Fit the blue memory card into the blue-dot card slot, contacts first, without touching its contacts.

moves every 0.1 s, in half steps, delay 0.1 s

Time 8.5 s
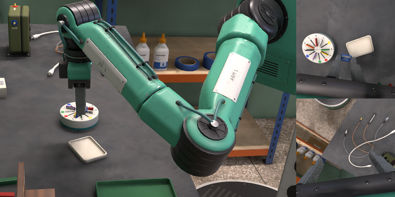C529 R491591637500600500444500417110e561569688 L475643498510600500512499401023e535620439

L488490543504476471500
L488492543507476472500
L489494540509474471500
L488496538509476473500
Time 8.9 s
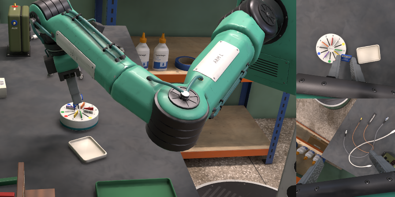C529 R491591637500600500444500417110e561569688 L472642507531595508530498405023e523610443

L489498536509476473500
L491500533511476473500
L492502531514474474500
L495504527515474476500
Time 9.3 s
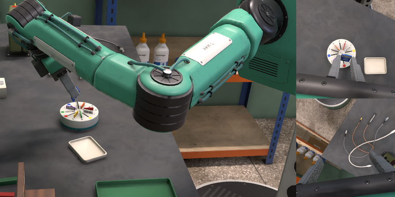C529 R491591637500600500444500417110e561569688 L469642514547585523547498411023e517604445

L497506522515476476500
L498506518516476475500
L499508515516476475500
L502508510517476477500
